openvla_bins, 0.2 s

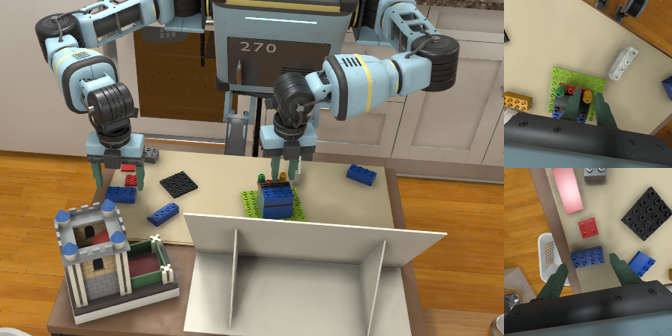R -286 32 1318, -5 76 65, 100 6 2, 77. L 68 13 1330, -7 75 66, 98 -8 19, 26. Base. Camera 956, 5 -76 -65

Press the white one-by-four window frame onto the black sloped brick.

128 128 128 128 128 128 179 128 122 124 128 127 127 61 128 128 128
